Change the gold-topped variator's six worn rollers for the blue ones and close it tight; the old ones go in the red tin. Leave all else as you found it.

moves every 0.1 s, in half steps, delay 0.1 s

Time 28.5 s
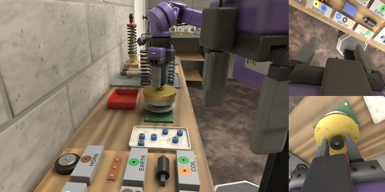C523 R513561420500600500424500435043e537501501 L525531302500600499483501598094e604485276

R500500500498634500500e509468496
R500498500500634500500
R502500500500634500500e509466494
R500500500500634500500
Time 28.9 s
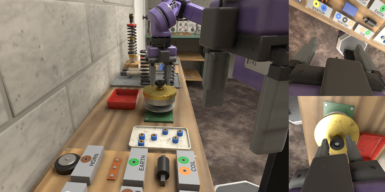C523 R513561420499600500400499499043e538494499 L525531302500600499483501598094e604485276

R500500500498634500500
R500498500498628500500e511464488
R500498500500590500500
R500500500500540500460
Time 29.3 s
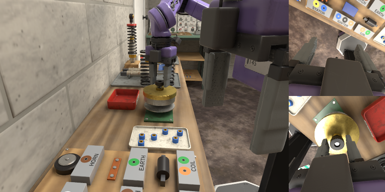C523 R513561420499600500425500566043e540488498 L525531302500600499483501598094e604485276

R500500500500470500460
R500500500500416498467e492528511
R502500500500380500500
R500500500500368500500
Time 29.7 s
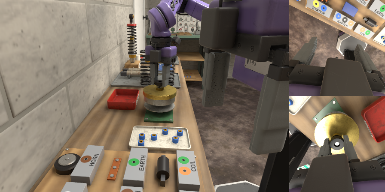C523 R513561420500600500407500538033e539491499 L525531302500600499483500598094e604485276

R500500500500366500500e488542510
R500500500500366500500
R500500500500366500500
R500500500500364500500e491538506
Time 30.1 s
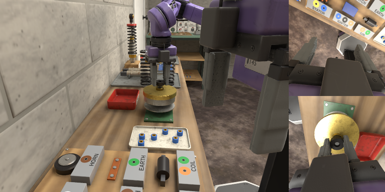C523 R513561420500600500413500450033e537498500 L525531302500600499483501598094e604485276

R500500500500364500500
R500498500500366500500e491540504
R500498500500366500500
R500498500500366500500
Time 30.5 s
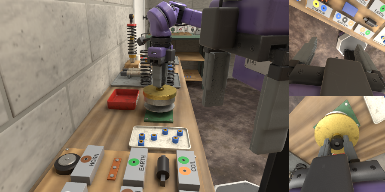C523 R513561420500600500466500406033e536504501 L525531302500600499483501598094e604485276

R500498500500366500500e494536501
R500498500500366500500
R500498500500364500500
R500498500500364500500e494536499
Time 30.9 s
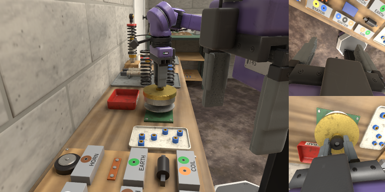C523 R513561420500600500544500410033e535510501 L525531302500600499483500598094e604485276

R500494500500364500500
R500492500500374500500
R502492500500410500500
hold
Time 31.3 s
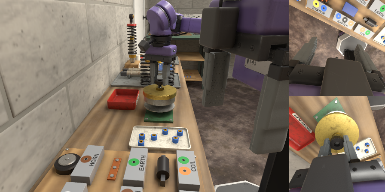C523 R513560420500600500593500463033e534515501 L525531302500600499483501598094e604485276

hold
R500500500
hold
R500496500
R499474496500504500500
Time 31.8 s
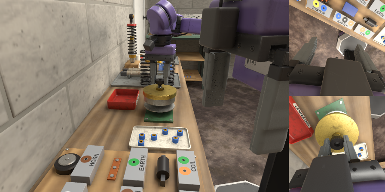C523 R513559420500600500595500469033e534515501 L525531302500600499483501598094e604485276

R492454488500516500500e493478486
R472470468500550500500
R450502443500584500500
R435536426500610500500
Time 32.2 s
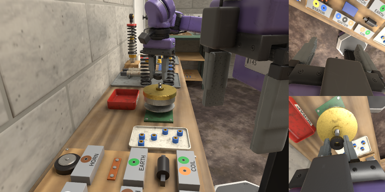C523 R510555415501600500585500447033e531511495 L525531302500600499483501598094e604485276

R428552419500620502500e463492417
R426558418500624502500e465500410
R428560419500624502500e471504411
R426558418500624502500e476502406
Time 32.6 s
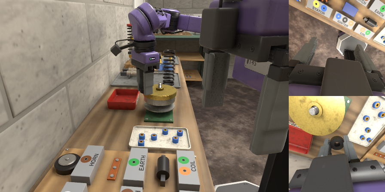C523 R497564402501600501529500404033e525510480 L525531302500600499483501598094e604485276

R427560416500626502500e480506396
R427560416499626504500e486506393
R430562419499622504500e491514388
R442570434499600504500e498526406
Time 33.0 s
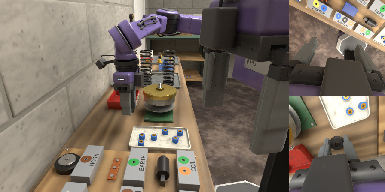C523 R485575387501600501456501410033e522511461 L525531302500600499483501598094e604485276

R457578451498574502500
R475570473498542502500
R488552487
R496528497500506502500
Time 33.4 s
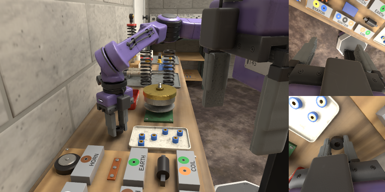C523 R479587381500600500429500429033e522516451 L525531302500600499483501598094e604485276

hold
hold
hold
R502500500500500500513
hold
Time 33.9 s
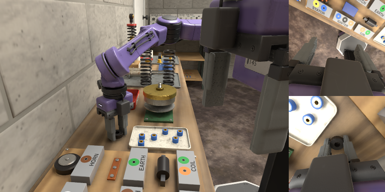C523 R479588381500600500429500430033e522517451 L525531302500600499483501598094e604485276

R500500500
R500496500
R500472500500502500500
R505446505500510500500
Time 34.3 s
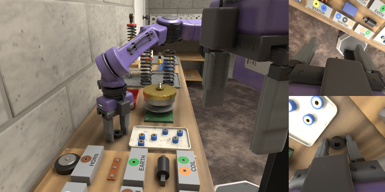C523 R479588381500600500429500430046e522516451 L525531302500600499483501598094e604485276

R523424527500540500500e501446545
R543420549500574500500e504432572
R560426569500602500500e512420592
R568436579500616498494e522416594
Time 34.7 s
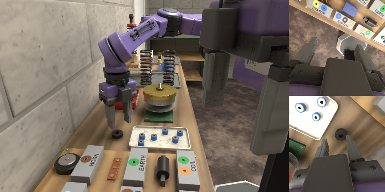C523 R483575386499600500413499451046e523505461 L525531302500600500483500598094e604485276

R573444584500622498500e533414592
R573446584500624498500e542416588
R574448582500624498500e551418583
R574448582498624498500e560420579
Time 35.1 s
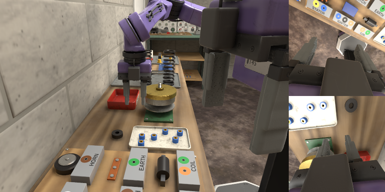C523 R495565400499600500402499521040e529491477 L525531302500600500483500598094e604485276

R573448584500624498500e567424574
R572450581501622496500e574430572
R565462572501608496500e570444561
R556478560500590498500e558460548
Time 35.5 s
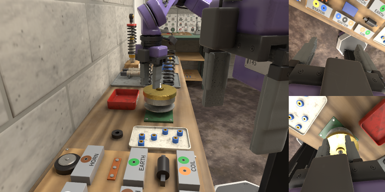C523 R508557414499600500441500580040e541479490 L525531302500600500483500598094e604485276

R535500540500558498500
R517516520500530498500
R505518507
hold
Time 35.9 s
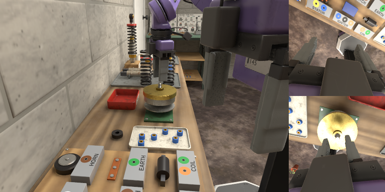C523 R513556420500600500470500595040e545477494 L525531302500600499483501598094e604485276

hold
hold
R500516500
R500534500
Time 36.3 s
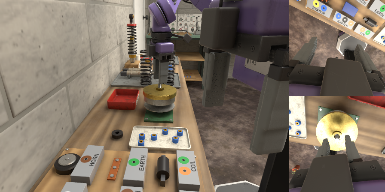C523 R514557420500600500470500596040e545477493 L525531302500600499483501598094e604485276

R500542500
R500536500
R500524500
R500516500
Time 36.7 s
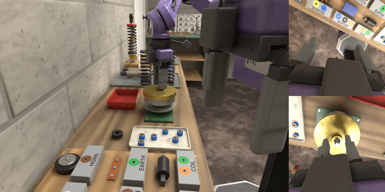C523 R513564420500600500470500596040e543478492 L525531302500600499483501598094e604485276

hold
R500504500
hold
R500500500500500500461
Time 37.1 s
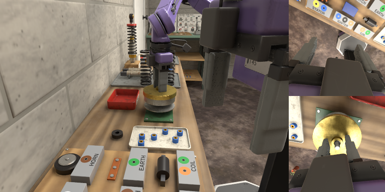C523 R513565420500600500470500596040e543479492 L525531302500600499483501598094e604485276

hold
hold
hold
R500494500
R500474500e507496505
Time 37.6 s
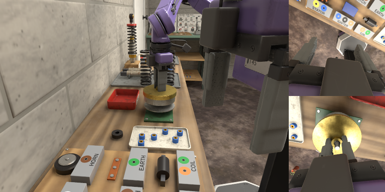C523 R513565420500600500470500596026e543479492 L525531302500600499483501598094e604485276

R500446500e517488509
R501410506e532476514
R503392517e542472523
R504424554e547492550
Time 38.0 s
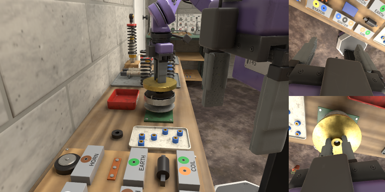C523 R513550422500600500470500596026e547475495 L525531302500600499483500598094e604485276

R504478593e547524581
R505530621e547556601
R505558631e549578603
R507572630e554594600
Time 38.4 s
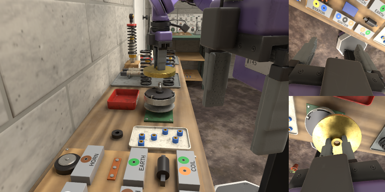C523 R514553439500600499471501596026e556483510 L525531302500600499483500598094e604485276

R508580624e558606591
R508596605e551608573
R506612583e539598552
R504614550e517568528
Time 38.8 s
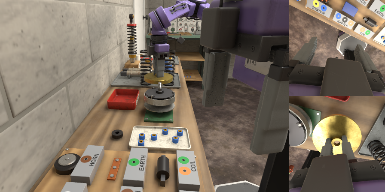C523 R515568458500600499470501596026e565501524 L525531302500600500483500598094e604485276

R504604523e496538507
R501576506e490516500
R500550500
R500524500
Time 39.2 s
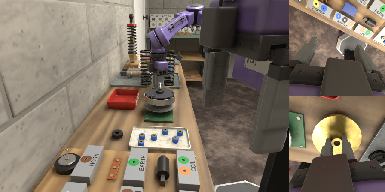C523 R515583460500600500470500596026e564505525 L525531302500600499483500598094e604485276

R502510500
hold
hold
hold
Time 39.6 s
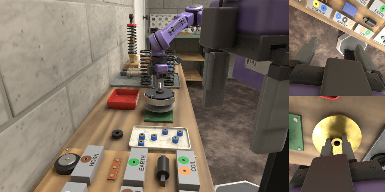C523 R515584460500600500470500595026e564506525 L525531302500600499483501598094e604485276

R500500500500500500514
hold
hold
R500496500
R500478498
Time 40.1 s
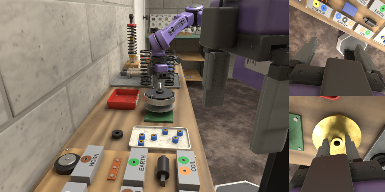C523 R515584460500600500470500595040e564506525 L525531302500600499483501598094e604485276

R500454492
R499430465
R498418436
R495414409e449408439
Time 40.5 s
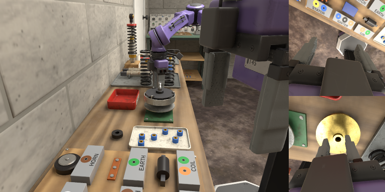C523 R515574456500600500470500596040e562499522 L525531302500600499483501598094e604485276

R495416393e446406424
R496416387e448412414
R498418385e455418410
R498420385e461426407
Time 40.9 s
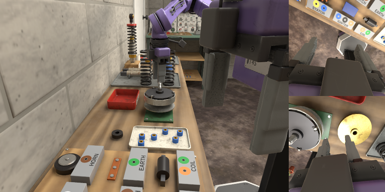C523 R514560437500600501470499596040e553483508 L525531302500600499483501598094e604485276

R497428389e467438408
R497470412e470464427
R497512440e471490449
R498536471e474506475
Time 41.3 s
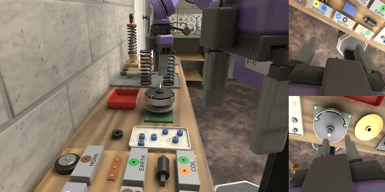C523 R514553421500600501470499596040e547476495 L525531302500600499483500598094e604485276

R498534491
R500522500
R502510500
hold
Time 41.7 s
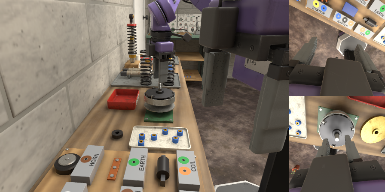C523 R513557420500600500470500596040e545477493 L525531302500600499483501598094e604485276

hold
hold
R498526502
R498552502
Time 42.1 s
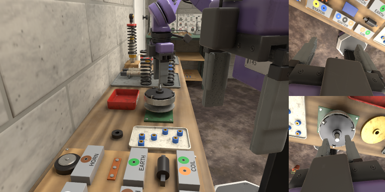C523 R513558420500600500470500596040e545477493 L525531302500600499483501598094e604485276

R500558500
R500546500
R500528500e490514498
R500516500e492512500
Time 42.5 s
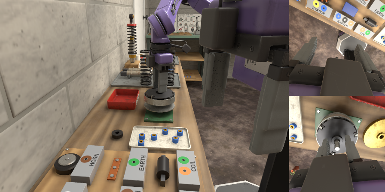C523 R513567420500600500470500596040e542479492 L525531302500600499483501598094e604485276

R500508500
hold
hold
R500500500500500500461
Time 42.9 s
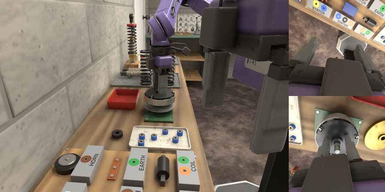C523 R513568420500600500470500596040e541480492 L525531302500600499483501598094e604485276

hold
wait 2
R500496500
R500474500
R500444500
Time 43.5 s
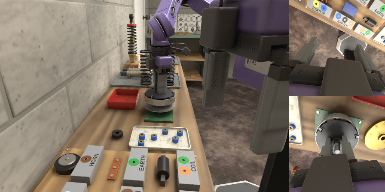C523 R513567420500600500470500596026e542480492 L525531302500600499483501598094e604485276

R500404500e533468510
R494382499e535464507
R468408488e513476486
R438458474e481494460
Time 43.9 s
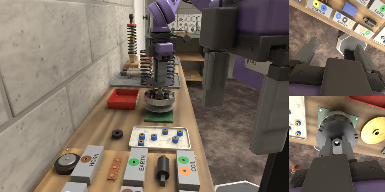C523 R512550420500600500470500596026e547475493 L525531302500600499483501598094e604485276

R412522462e451518439
R400568458e436538432
R396594457e430554429
R398604460e433566428
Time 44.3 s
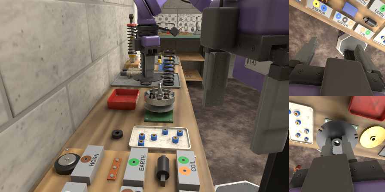C523 R496558413501600500470500596026e537480482 L525531302500600499483501598094e604485276

R400608460e437574424
R407610463e447578428
R432608472e458574443
R460600484e471562462
